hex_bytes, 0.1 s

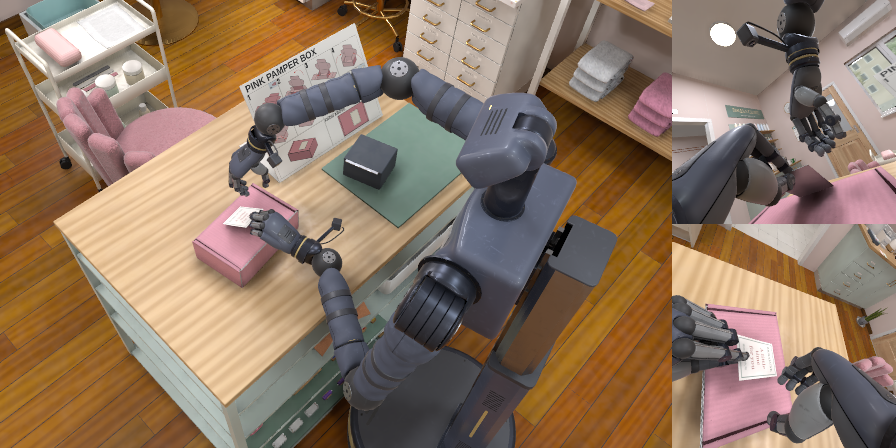R -168 1239 1011, 23 97 7, -94 24 -25, 37, tips 15 21 124, 21 73 126, 4 72 126, -12 73 122, -27 75 109. L -165 1258 927, -73 44 52, 46 88 -10, 0, tips 15 -39 124, 17 -51 125, 6 -44 67, -10 -41 59, -21 -41 53. Base. Camera 2233, 2 81 59, 100 -3 0

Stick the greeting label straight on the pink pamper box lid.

8498618298008008009E68008008008008008008008008008008008008008008007ED858803800800800FFF800800800800800800800800800800800800800800800800800800
